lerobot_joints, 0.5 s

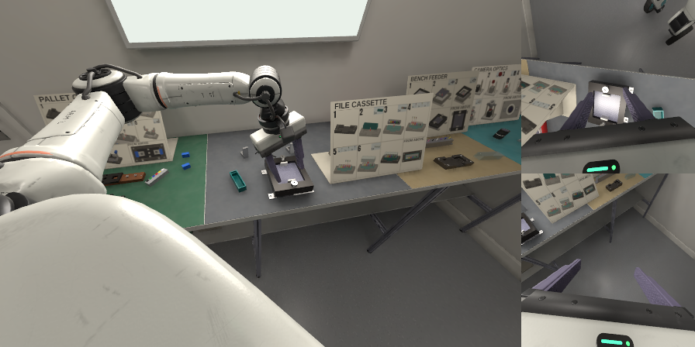R joints 47 130 -12 142 -58 62 36, 326 -328 323, 55 4 -83, 0 -100 -5, 128. L joints 94 56 -90 110 -91 75 -65, 491 204 146, 23 -20 -95, -84 46 -30, 70. Torso joints 402. Base. Head 36 45. Camera 135 48 513, 57 42 -71, 59 -80 0
{"right_j1.pos": 47.2, "right_j2.pos": 129.8, "right_j3.pos": -12.4, "right_j4.pos": 141.6, "right_j5.pos": -58.3, "right_j6.pos": 62.2, "right_j7.pos": 35.8, "right_grip.pos": 100, "left_j1.pos": 93.6, "left_j2.pos": 55.9, "left_j3.pos": -89.5, "left_j4.pos": 109.9, "left_j5.pos": -91.0, "left_j6.pos": 75.2, "left_j7.pos": -64.7, "left_grip.pos": 55, "t1.pos": 401.7, "forward.pos": 0.0, "left.pos": 0.0, "turn_left.pos": 0.0, "pan.pos": 36.4, "tilt.pos": 45.0}

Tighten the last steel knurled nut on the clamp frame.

{"right_j1.pos": 47.1, "right_j2.pos": 129.7, "right_j3.pos": -12.3, "right_j4.pos": 141.5, "right_j5.pos": -58.3, "right_j6.pos": 62.2, "right_j7.pos": 35.8, "right_grip.pos": 100, "left_j1.pos": 90.1, "left_j2.pos": 72.2, "left_j3.pos": -83.5, "left_j4.pos": 124.1, "left_j5.pos": -91.9, "left_j6.pos": 63.8, "left_j7.pos": -9.9, "left_grip.pos": 55, "t1.pos": 401.7, "forward.pos": 0.1, "left.pos": 0.0, "turn_left.pos": 0.0, "pan.pos": 36.3, "tilt.pos": 44.9}
